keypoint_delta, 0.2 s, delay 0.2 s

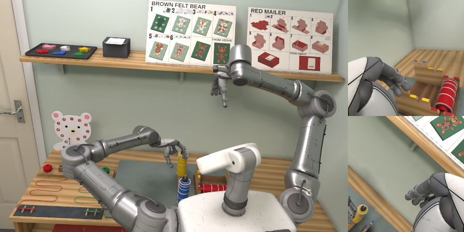R 219 476 1115, 0 100 0, -18 0 98, 104, tips 9 -10 133, 25 112 135, 6 113 135, -11 113 131. L 79 840 1166, 43 88 -20, -69 18 -70, 70, tips 12 -8 134, 26 -94 136, 7 -94 136, -11 -44 71. Base. Camera 1058, 3 46 89, 100 -7 0

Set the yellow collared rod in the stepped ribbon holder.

R500500500500500500500500500t500500500m500500500 L460529545566470484537462516t500500500i500500500m500500500r500500500 B500500500
